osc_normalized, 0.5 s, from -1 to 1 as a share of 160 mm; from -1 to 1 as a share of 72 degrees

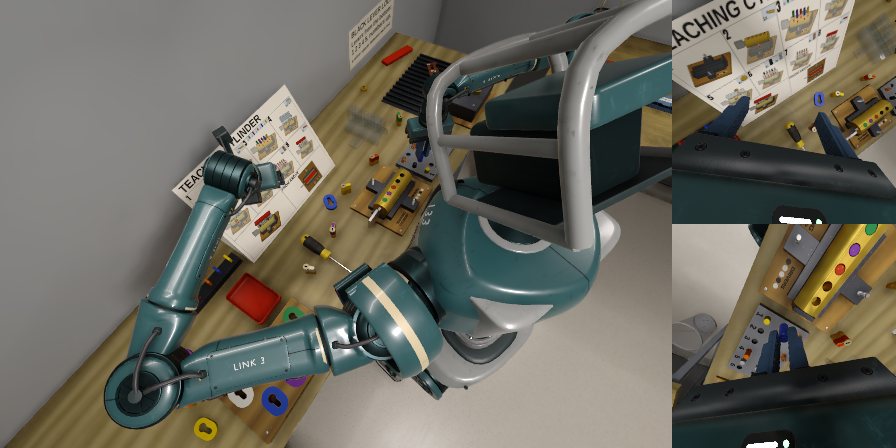R 356 -212 130, 0 0 -100, 43 90 0, 12. L 438 237 281, 47 -23 -85, -43 -90 0, 90. Base. Camera -1 299 823, 41 -23 -88, -59 -81 -7

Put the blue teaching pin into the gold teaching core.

[-0.009, 0.471, -0.076, -0.002, -0.002, 0.000, 0.99, 0.000, 0.000, 0.000, 0.000, 0.000, 0.000, -0.64, 0.000, 0.000, 0.000]
